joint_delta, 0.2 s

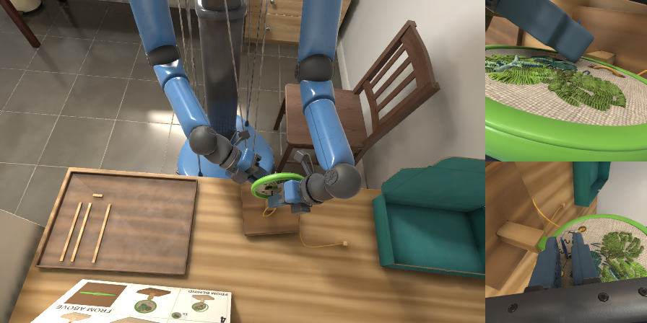R joints -15 -1 96 50 -51 18, 524 41 162, 49 75 -45, 5 49 87, 18. L joints -8 31 67 31 -103 6, 576 39 161, -17 -48 -86, 8 87 -49, 3. Torso joints 772. Base. Camera 786 -133 857, -44 14 -89, 19 98 6

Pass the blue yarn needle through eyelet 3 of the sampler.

R500500499500500500482 L500500500500500500497 B500500500
